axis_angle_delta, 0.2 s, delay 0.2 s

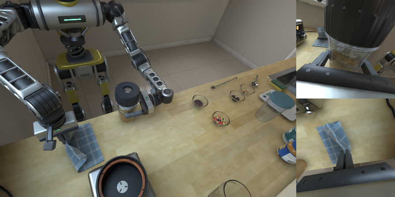R 597 -149 99, 0 0 -100, 5 -100 0, 3. L 526 107 84, -12 -98 -14, -99 12 0, 86. Camera 929 -55 633, -56 38 -74, 45 89 12

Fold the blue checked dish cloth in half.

right position: 0.3 -4.6 -1.5; rotation: -0.90 0.34 -0.29 0.1; gripper: 0.2
left position: 0.0 0.0 0.1; rotation: -0.95 0.32 0.04 0.2; gripper: 7.6
